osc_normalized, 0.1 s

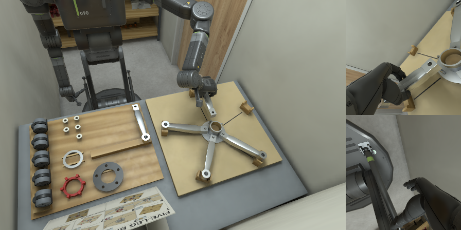R -42 -210 489, -65 53 -54, 3 -69 -72, 96, tips 15 -12 123, 21 106 124, 4 106 125, -12 107 122, -28 104 102. L 485 430 965, -24 14 -96, -3 -99 -14, 28, tips 15 -25 124, 24 -68 125, 6 -68 125, -10 -43 56, -22 -42 51. Base. Camera 1029 0 1776, -49 25 -84, 30 95 11

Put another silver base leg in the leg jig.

[0.000, 0.000, 0.000, 0.000, 0.000, 0.000, -1.00, 0.000, 0.000, 0.000, 0.000, 0.000, 0.000, 0.000, 0.000, 0.000, 0.000, 0.000, 0.000, 0.000, 0.000, 0.000, 0.000, 0.004, -0.023, -0.002, 0.002, 0.006, 0.72, 0.000, 0.000, 0.000, 0.000, 0.000, 0.000, 0.000, 0.000, 0.000, 0.000, 0.000, 0.000, 0.000, 0.000, 0.000, 0.000, 0.000, 0.000]
